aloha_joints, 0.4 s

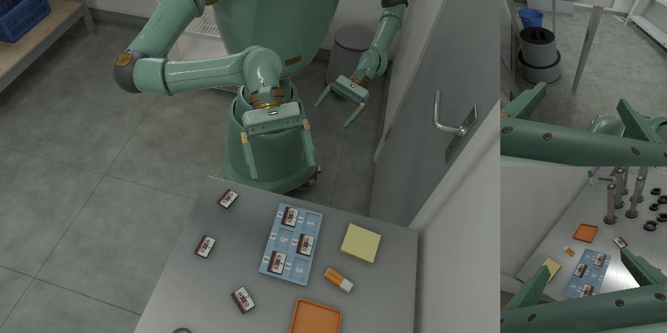R joints 70 58 -59 121 57 -97 -82, 592 -305 1018, 81 -17 -57, -21 -98 0, 110. L joints 8 46 -48 118 -123 33 -51, 317 61 752, 24 -83 -51, -95 -30 4, 110. Torso joints 284. Camera 959 -561 1610, -54 27 -80, 46 89 -1
[0.136, 0.802, -0.841, 2.067, -2.146, 0.579, -0.892, 1.00, 1.217, 1.015, -1.034, 2.114, 0.992, -1.685, -1.429, 1.00, 0.284]

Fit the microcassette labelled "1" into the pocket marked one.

[0.116, 0.816, -0.806, 2.132, -2.214, 0.593, -0.852, 1.00, 1.333, 1.033, -0.975, 2.178, 1.155, -1.817, -1.402, 1.00, 0.242]
